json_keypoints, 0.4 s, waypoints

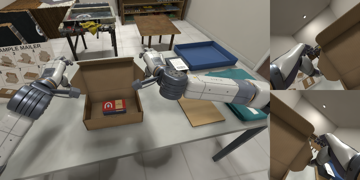R 585 -154 208, 66 5 -75, 75 3 66, 77, tips 17 1 125, 21 93 126, 4 93 125, -13 93 121, -28 95 107. L 594 157 208, 65 -10 -75, -75 8 -66, 77, tips 18 -1 124, 21 -93 125, 4 -93 125, -13 -94 121, -28 -94 107. Base. Head -12 46. Camera 128 -17 552, 68 -14 -72, -21 -98 0
{"right": {"points": [506.2, -160.8, 298.5, 548.9, -156.0, 176.4, 621.6, -152.9, 240.4], "thumb": [17.1, 1.2, 124.5], "index": [21.2, 93.1, 125.7], "middle": [3.6, 93.1, 125.2], "ring": [-12.9, 93.2, 121.3], "little": [-27.7, 94.7, 107.1]}, "left": {"points": [516.0, 168.9, 298.2, 557.5, 160.9, 175.7, 630.5, 153.0, 239.7], "thumb": [18.2, -0.8, 124.3], "index": [21.2, -93.0, 125.4], "middle": [4.2, -93.3, 124.9], "ring": [-12.7, -93.5, 121.3], "little": [-27.9, -94.5, 107.2]}, "base": [0.0, 0.0, 0.000], "head": [-0.209, 0.803]}

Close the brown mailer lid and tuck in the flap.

{"right": {"points": [511.6, -166.4, 300.8, 538.6, -133.7, 179.2, 614.7, -129.5, 233.0], "thumb": [15.9, 2.6, 124.6], "index": [21.2, 92.5, 125.8], "middle": [3.6, 92.1, 125.2], "ring": [-12.8, 92.5, 121.3], "little": [-27.5, 94.1, 107.1]}, "left": {"points": [524.7, 174.7, 300.5, 548.1, 139.5, 178.7, 624.5, 129.1, 232.9], "thumb": [16.8, -2.9, 125.2], "index": [21.2, -92.0, 125.4], "middle": [4.2, -92.3, 124.9], "ring": [-12.7, -93.0, 121.3], "little": [-27.9, -93.5, 107.2]}}
